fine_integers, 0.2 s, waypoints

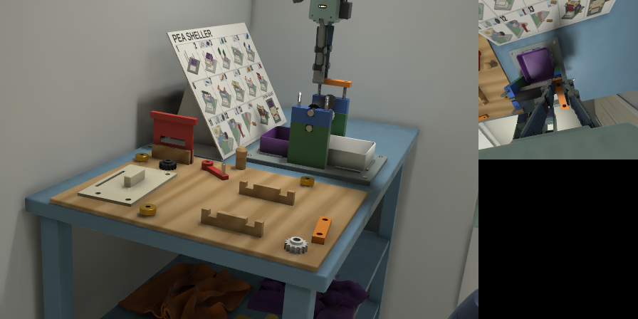R 471 -320 1047, 0 0 -100, 1 -100 0, 19. Base. Camera 116 995 1262, 36 -88 -31, -91 -40 6
47128,-31978,104734,-31389,-145,-14,1915,0,0,0

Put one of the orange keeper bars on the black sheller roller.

47113,-31970,104110,-31389,-144,-12,0,-10,-10,-1
